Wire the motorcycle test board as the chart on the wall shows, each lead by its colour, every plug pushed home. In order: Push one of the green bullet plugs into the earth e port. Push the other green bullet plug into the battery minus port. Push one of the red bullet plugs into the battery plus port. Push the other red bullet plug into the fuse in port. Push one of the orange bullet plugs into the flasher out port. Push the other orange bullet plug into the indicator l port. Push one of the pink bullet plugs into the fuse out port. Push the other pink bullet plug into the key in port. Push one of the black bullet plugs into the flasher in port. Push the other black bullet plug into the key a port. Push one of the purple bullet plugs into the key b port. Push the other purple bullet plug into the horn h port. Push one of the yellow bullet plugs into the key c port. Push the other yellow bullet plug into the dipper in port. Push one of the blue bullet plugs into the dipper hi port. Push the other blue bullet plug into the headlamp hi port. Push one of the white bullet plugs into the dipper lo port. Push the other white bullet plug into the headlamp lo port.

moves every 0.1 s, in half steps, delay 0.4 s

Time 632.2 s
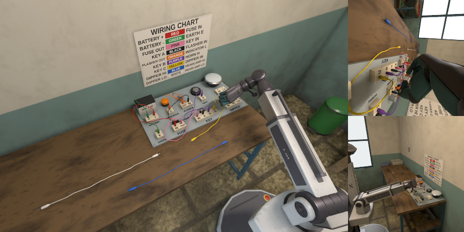C550 R563675429435564540447500415005t517531604i518565605m506537587r491531578l481532570e613648411

R469464469
R470468468
R482482479
hold
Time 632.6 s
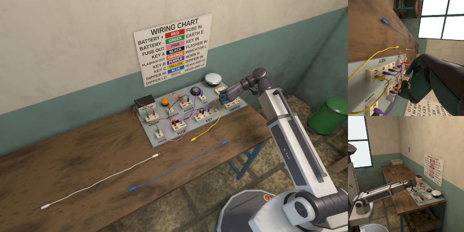C550 R562672429435564540447500415005t517531604i518565605m506537587r491531578l481532570e612644411

hold
R501500504
hold
hold
